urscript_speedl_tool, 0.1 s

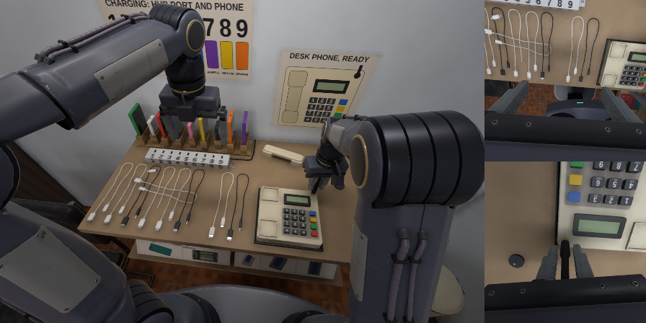R 236 568 398, 0 100 0, -100 0 -4, 24. L -103 344 382, 0 100 0, 99 0 -12, 110. Base. Camera 1511, 0 75 66, 100 0 0

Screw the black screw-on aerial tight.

speedl(in_tool([0.000, 0.000, 0.000, 0.00, -0.03, -0.57]), a=5) # right
rq_move(189) # right
speedl(in_tool([0.000, 0.000, 0.000, 0.00, 0.00, 0.00]), a=5) # left
rq_move(0) # left
set_base([0.000, 0.000, 0.00])
